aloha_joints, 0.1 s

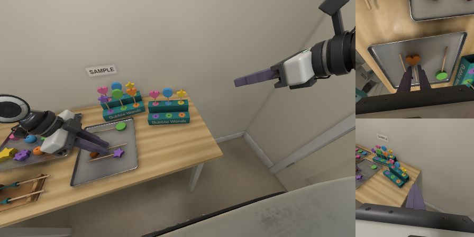R joints 121 96 -93 138 89 -65 25, 429 -293 239, 71 28 -65, 37 -93 0, 0. L joints 90 61 -98 107 105 -65 134, 442 197 22, 2 -41 -91, 100 5 0, 20. Torso joints 338. Base. Camera 146 -20 446, 65 -17 -74, -25 -97 0
[1.568, 1.063, -1.710, 1.869, 1.829, -1.133, 2.341, 0.16, 2.112, 1.683, -1.622, 2.417, 1.558, -1.135, 0.433, 0.00, 0.338, 0.000, 0.000, 0.000]

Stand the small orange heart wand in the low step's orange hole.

[1.568, 1.063, -1.709, 1.869, 1.829, -1.133, 2.341, 0.00, 2.112, 1.683, -1.622, 2.417, 1.558, -1.135, 0.433, 0.00, 0.338, 0.000, 0.000, 0.000]
